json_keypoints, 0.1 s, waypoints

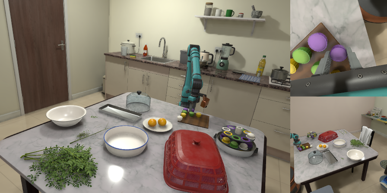R 421 194 36, 0 1 -100, -98 18 0, 39. Base. Camera 1876 662 654, -79 -51 -34, -57 82 9
{"arm": {"points": [421.0, 193.0, 155.9, 450.1, 188.5, 35.9, 392.2, 198.9, 35.9]}, "base": [0.0, 0.0, 0.000]}

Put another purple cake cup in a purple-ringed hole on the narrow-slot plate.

{"arm": {"points": [420.7, 192.8, 159.0, 449.4, 188.5, 39.0, 392.7, 198.8, 39.0]}, "base": [-0.2, -0.7, 0.000]}
